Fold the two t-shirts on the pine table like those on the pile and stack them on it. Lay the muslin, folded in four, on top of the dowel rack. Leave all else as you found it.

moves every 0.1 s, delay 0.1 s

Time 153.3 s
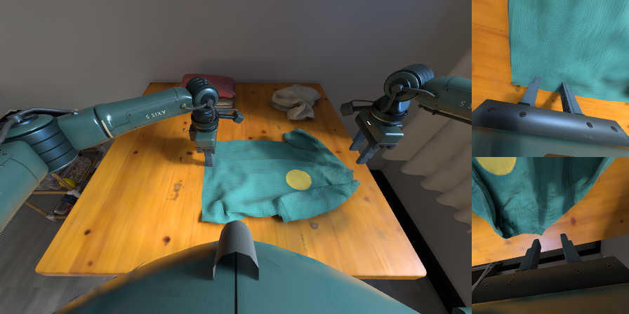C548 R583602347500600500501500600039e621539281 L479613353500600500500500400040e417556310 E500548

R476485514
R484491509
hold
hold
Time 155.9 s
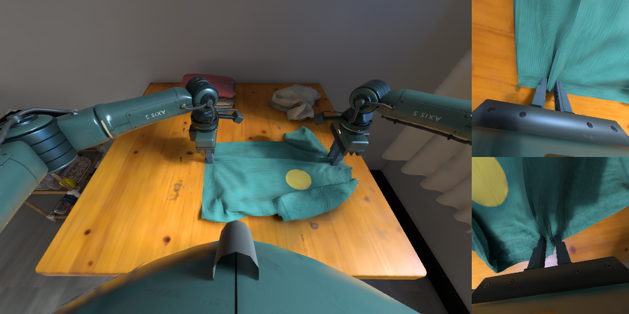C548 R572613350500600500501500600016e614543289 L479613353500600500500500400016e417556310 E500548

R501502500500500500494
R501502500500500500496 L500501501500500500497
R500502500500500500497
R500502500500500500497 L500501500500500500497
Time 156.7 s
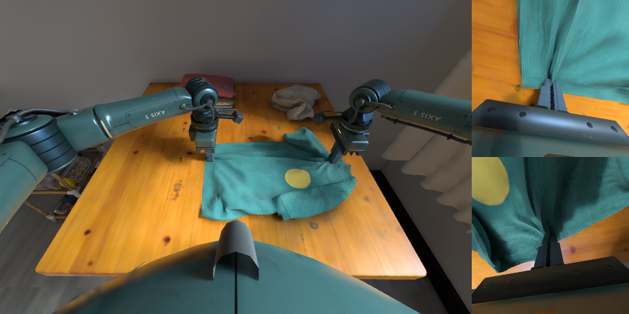C548 R572613350500600500501500600003e614543289 L479613353500600501500501400004e417556309 E500548

R501502499499500500504 L500501500500500500504
hold
R500502500
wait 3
R499488502503500500500 L499487502502500500500
R498474504505500500500e506487494 L497473503504500500500
R498465504506501500500e506484494 L496464504506500500500
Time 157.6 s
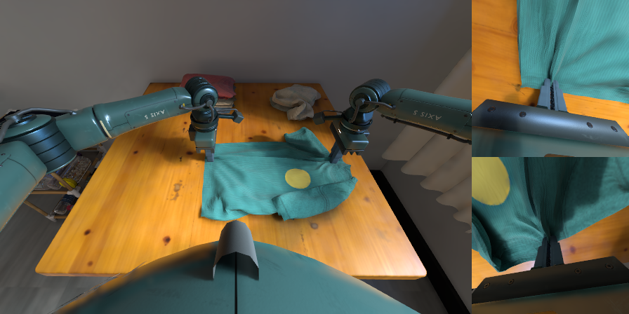C548 R572612350500600501501499600003e614543289 L479612353500600502500502400004e417555309 E500548

R498465504506500500500 L496466504506500500500
R497465505506500500500 L497466504506500500500
R497466506506500500500 L496466504506500500500
R497466507506500500500 L495466507506500500500
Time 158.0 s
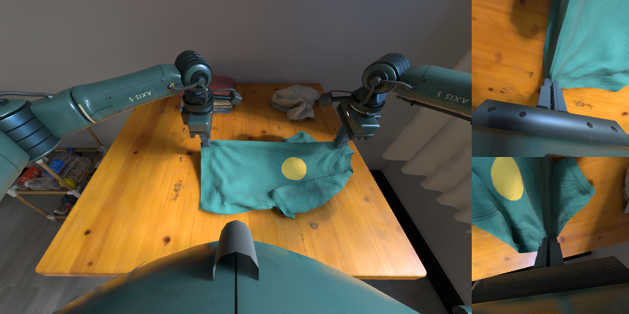C548 R571597352500599511501489599003e616537287 L477597354500599510500510401004e413548309 E500548

R496467509506500500500 L495468509506500501500
R494468512507500500500 L494469511507500500500
R493469514508500499500 L493469513509500500500
R492469515508500499500 L492469514509500500500
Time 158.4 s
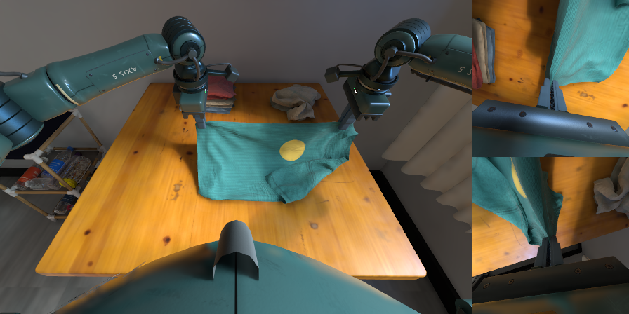C548 R569583356500598520501480598003e616533287 L475582358500598520500520402004e411541309 E500548

R492469516508500500500 L492470515508500500500
R492470517509500500500 L491470516508500500500
R492470517509500500500e493488506 L491470517508500500500
R492470517508500500500e492486506 L492470517508500500500
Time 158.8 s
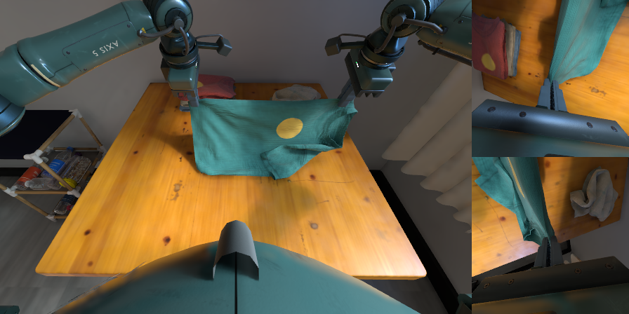C548 R566569363500595532501468595003e614528289 L472569365500595532500532405004e409535308 E500548

R492469517508501500500 L492470516508500500500
R492470517509500500500 L491470516509500500500
R492469517509500500500 L491469517510500500500
R492469517509500500500 L492469517509500500500
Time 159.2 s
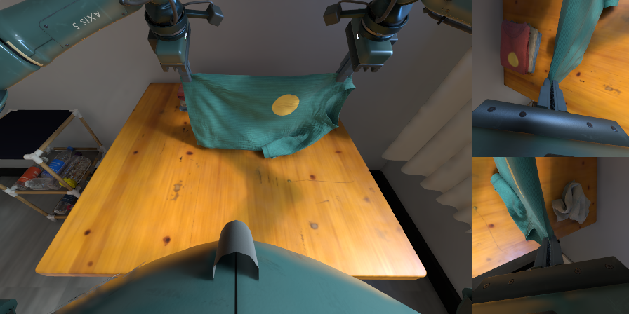C548 R562556371500590543501457590003e610523292 L468556372500590543499543410004e408530308 E500548

R492470518509500500500 L493470517508500500500
R493470518509500500500 L493470517509500500500
R493469518510500500500 L492469518510500500500
R493469517510500500500 L492469518510500500500
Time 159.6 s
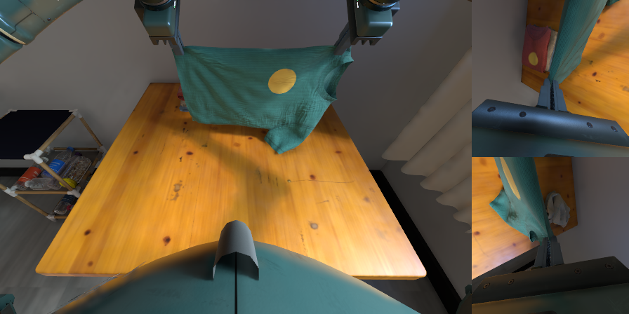C548 R559543379500584554501446584003e606519295 L465543379500584555499555416004e408524307 E500548

R493471516509500500500 L493471516509500500500
R496482510506500500500 L496483510506500500500
L498494504
hold
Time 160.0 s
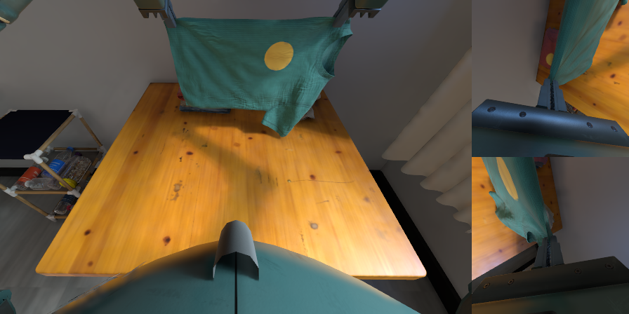C548 R556531385500577564501436577003e602516297 L462531386500577564499564423004e409521306 E500548

hold
hold
hold
hold
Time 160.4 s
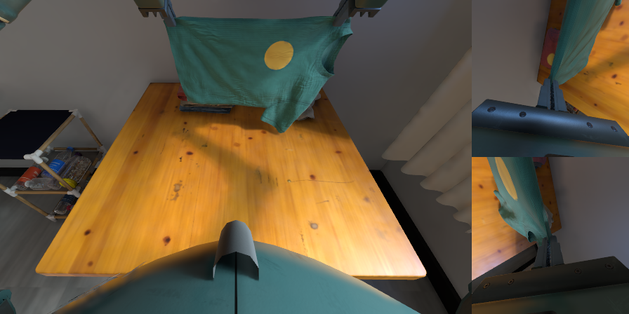C548 R556531385500576565501435576003e602516297 L461531386500576565499565424004e409521306 E500548

R500500500
hold
hold
hold
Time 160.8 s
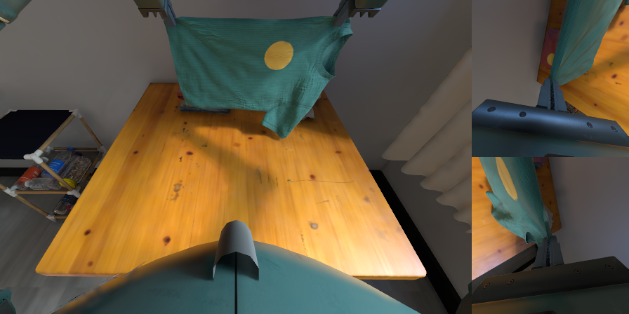C548 R556531385500576564501436576003e602516297 L461531386500576564499564424004e409521306 E500548

hold
hold
hold
hold
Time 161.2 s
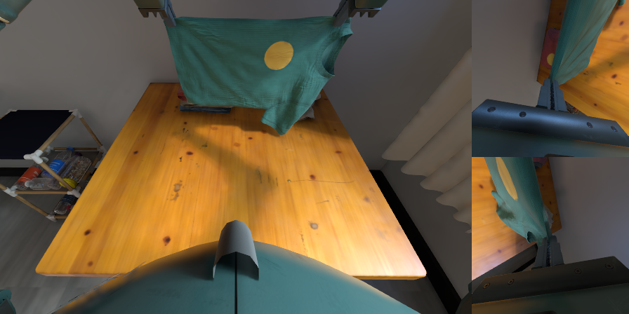C548 R556531385500576564501436576003e602516297 L461531386500576564499564424004e409521306 E500548

hold
hold
hold
hold
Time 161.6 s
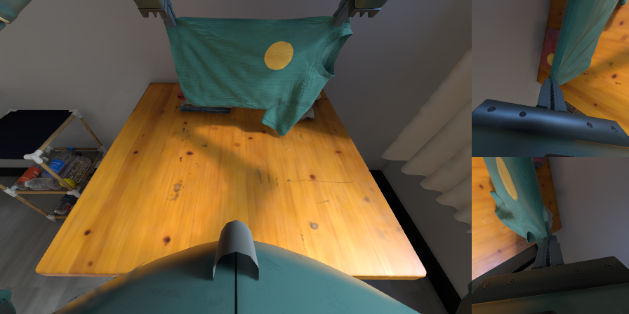C548 R556531385500576564501436576003e602516297 L461531386500576564499564424004e409521306 E500548

hold
hold
hold
hold
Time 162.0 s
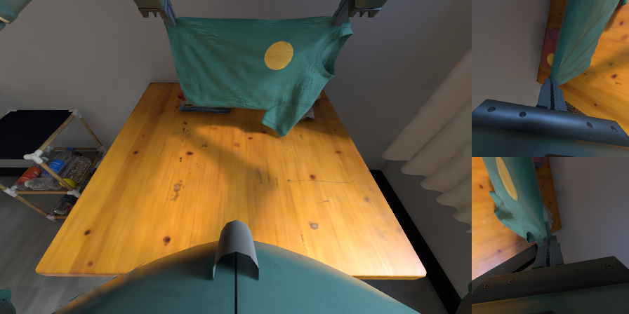C548 R556531385500576564501436576003e602516297 L461531386500576564499564424004e409521306 E500548

hold
hold
hold
hold
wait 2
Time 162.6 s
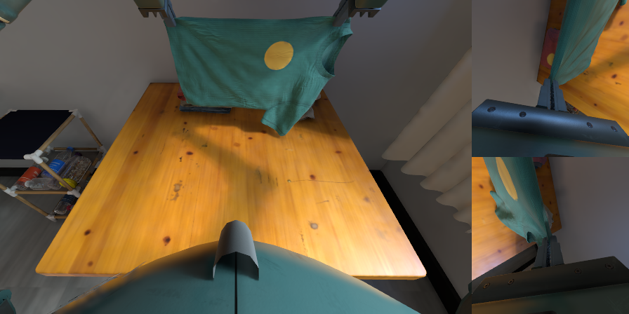C548 R556531385500576564501436576003e602516297 L461531386500576564499564424004e409521306 E500548

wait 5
R500510491 L500510490
R500521481 L500521481
R500525476 L499525477
R500525476499500500500 L499525476499500500500
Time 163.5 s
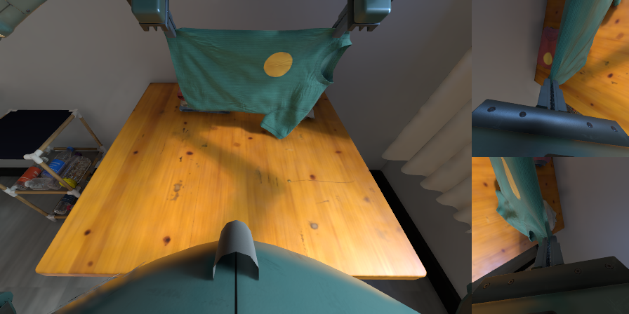C548 R556537380500576565501435576003e606518295 L462537381500576565499565424004e405523305 E500548

R499527475497500500500 L500527474497500500500
R500528473496500500500e512506489 L500528473495500500500
R500529472495500500500 L499529472495500500500
R500528472495500500500 L499529472496500500500
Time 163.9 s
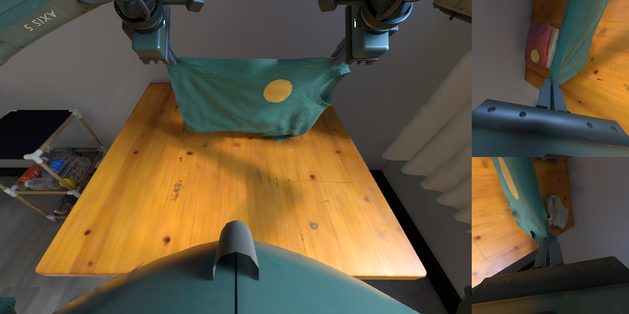C548 R556549368500579561501439579003e612522289 L462549369500579561499561421004e399529302 E500548

R500529472496500500500 L499529472496500500500
R500529472496500500500 L500528472496500500500
R500528472496500500500 L500528472496500500500
R499528472496500500500 L499529472496499500500
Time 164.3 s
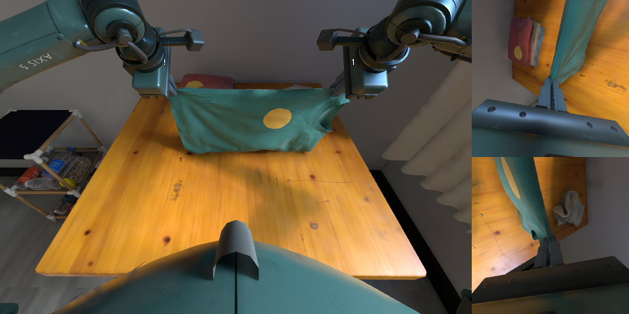C548 R556561356500583556501444583003e617526285 L461561357501582557499557418004e394534299 E500548

R500529473496500500500 L499528472496500500500
R500529473496500500500 L500528473495500500500
R500527473495500500500 L500527474495500500500
R500526473494500500500 L500526474495500500500
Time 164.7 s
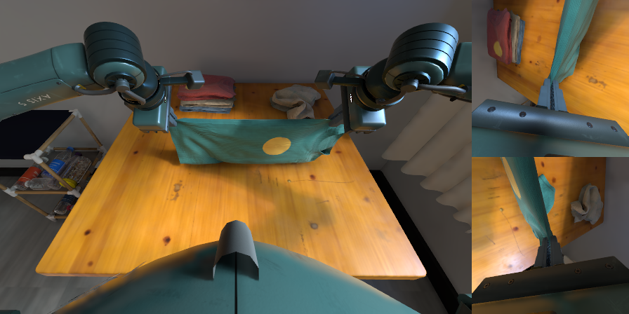C548 R556574344500586552501448586003e621531280 L461574345501586551500551414004e390539296 E500548

R499525474494500500500e503503494 L499525474494500500500
R500525475494500500500 L499524475493500501500
R500524475493500500500 L500524475493500501500
R500524475493500500500 L500524474494500500500e498506496
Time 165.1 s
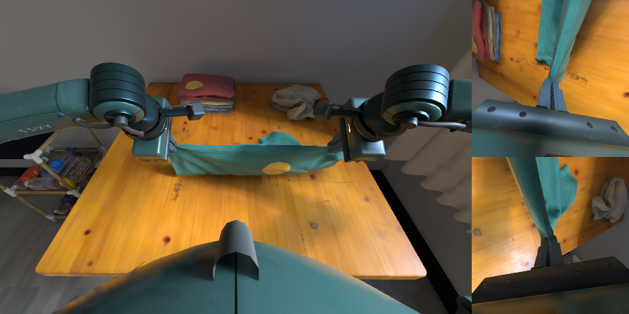C548 R556585333500590544501456590003e623533277 L461584333500590543499543410004e388543294 E500548

R499524475494500500500 L499524474494500500500
R499524474493500500500 L499524475493500500500
R500524475493500500500 L500524476493500500500
R500524475493500500500 L500523475493500500500
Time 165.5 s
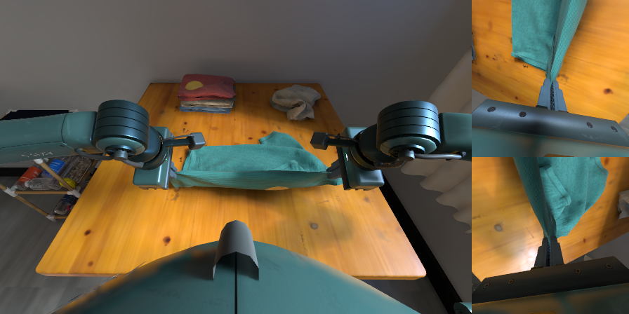C548 R555595321500594535501465594003e624536275 L461595322500594535499535406004e387547292 E500548

R500523476493500500500 L500522476493500500500
R500521477493500500500 L500521477493500500500
R500517480493500500500 L500518480493500500500
R500514482494500500500 L500514482494500500500
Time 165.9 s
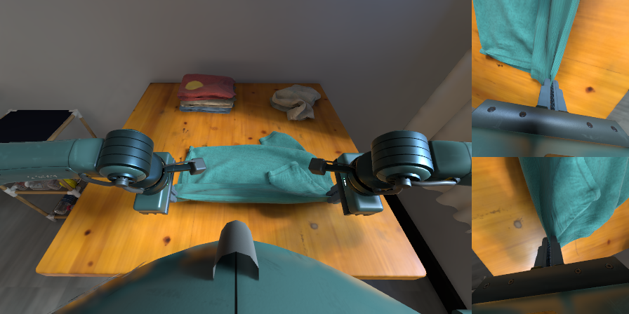C548 R555605311500597525501475597003e625540273 L461605312500597525499525403004e386552290 E500548

R500513482493500500500 L500512483493500500500
R500512483493500500500 L500512483493500500500
R500507490 L500507490
L500502496
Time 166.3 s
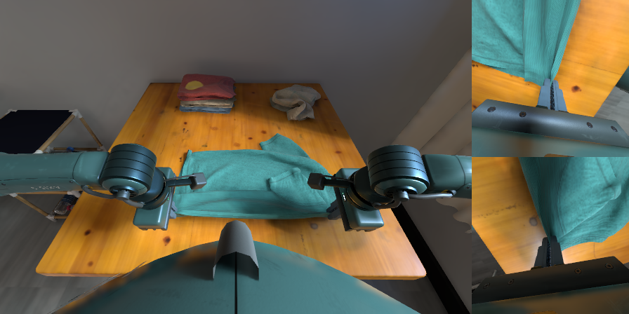C548 R555610304500599516501484599003e625542272 L461610305500599516499516401004e386555289 E500548

R500500500
hold
R500500500500500500526 L500500500500500500526
hold
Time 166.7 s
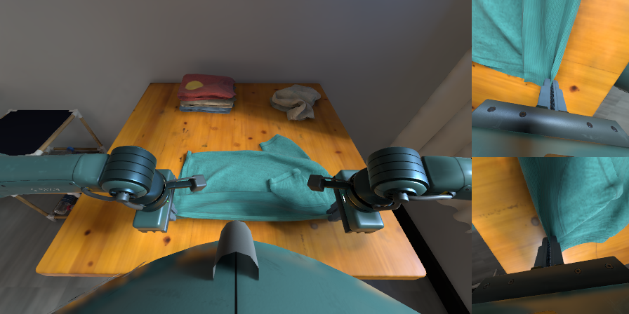C548 R555610304500599516501484599004e625542272 L461610304500599516499516401006e386555289 E500548

hold
hold
hold
hold
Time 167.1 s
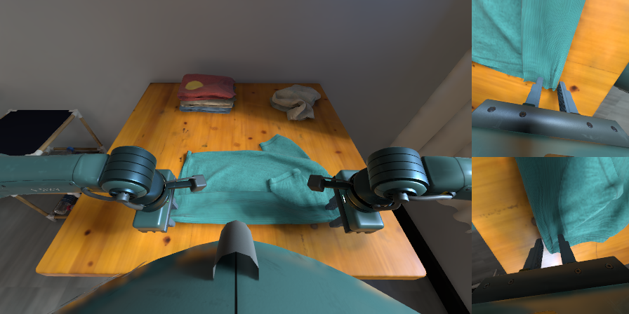C548 R555610304500599516501484599029e625542272 L461610304500599516499516401030e386555289 E500548

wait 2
R500489501497500500500 L500488501497500500500
R500477502495500500500 L499477502495500500500
R501473505495500500500 L498474504494500500500
R502476509495500500500 L497476507495500500500
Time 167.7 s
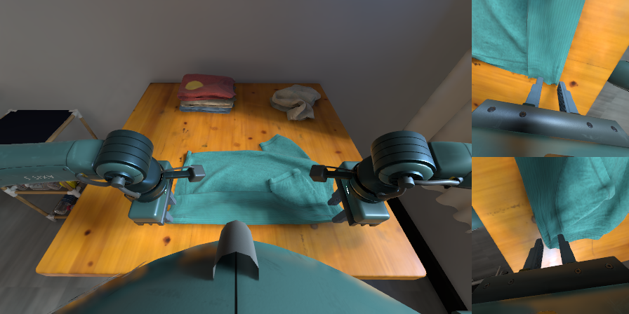C548 R555604304500599511501489599029e625540273 L461604305500599511499511401030e386553290 E500548

R504478521496500500500e496488508 L495478517496500501500e500493502
R506479532497500500500e494488511 L492480526497500501500e498487502
R508481540497500500500e492491513 L489482532497500500500e497484501
R509482543e492493514 L488481535498500500500
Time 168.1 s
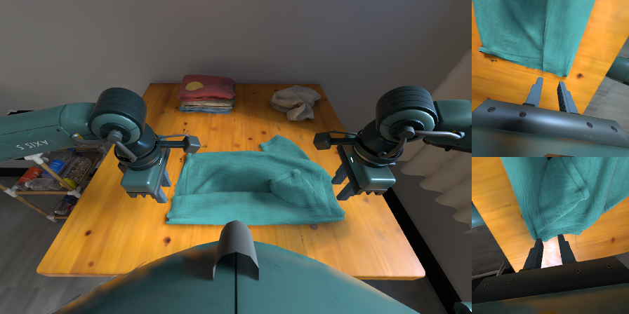C548 R558595315500600506501494600029e624535276 L458595314500600506499506400030e386548291 E500548

R509481545498500500500 L488481536498500500500
R509481545 L488482536498500500500
R509482545499500500500 L488483536
R510482546499500500500 L488481537499500500500
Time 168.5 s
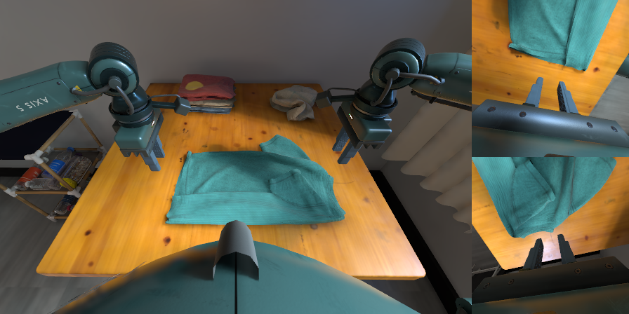C548 R561587334500600502501498600029e619533283 L453587329500600502500502400030e387543292 E500548

R510482545498500500500 L488481536498500500500
R509483542 L489483533
R505489526 L493490521499500500500
R502496509500500500500
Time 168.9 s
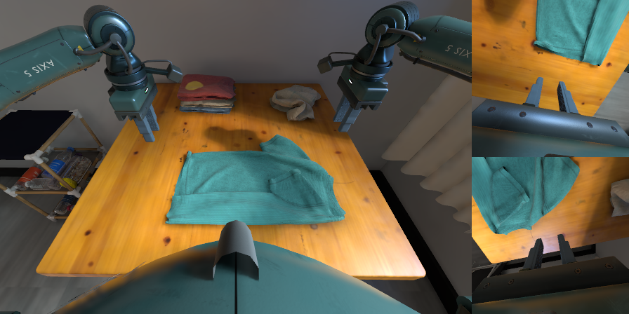C548 R565579353500600500501500600029e611530292 L448579344500600500500500400030e390540296 E500548

hold
hold
R487510508501495500500 L506509504
R475518516500489500500 L513518508
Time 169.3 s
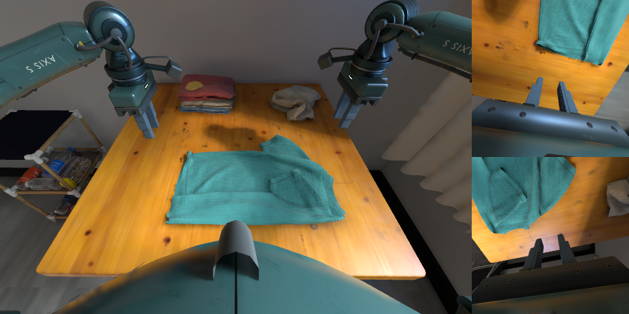C548 R565579354500600500500500600029e610530293 L448579345500600500500500400030e391539297 E500548

R469522519500487499500 L515522510
R470521519500487500500 L515521509
R470521518500487500500e472504519 L515521509
R470521519501487500500e472506517 L516521509
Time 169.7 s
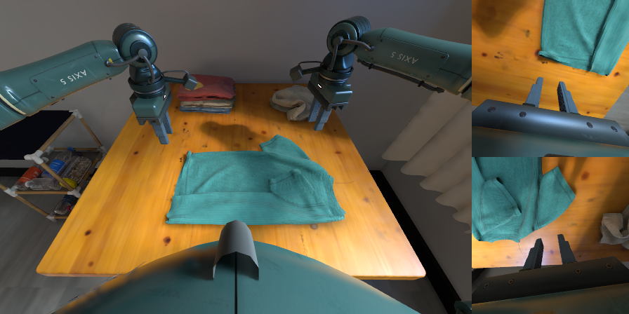C548 R552588362500600499481501598029e600533302 L454588349500600500500500400030e396543301 E500548

R470520519501487500500 L515521509
R471521518500487500500 L515520509
R472520517500487500500 L514519509
R476519515501488500500 L512519507
